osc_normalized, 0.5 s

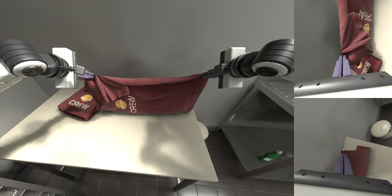R 579 -286 328, 80 -1 -60, -60 0 -80, 3. L 581 277 325, 80 0 -60, -60 0 -80, 3. Base. Head 0 42. Camera 154 0 564, 74 0 -67, 0 -100 0

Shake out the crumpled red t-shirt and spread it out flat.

[-0.320, 0.000, -0.312, 0.003, 0.249, 0.000, 1.00, -0.316, -0.001, -0.315, -0.001, 0.239, -0.001, 1.00, 0.000, 0.000, 0.000, 0.000, 0.000]
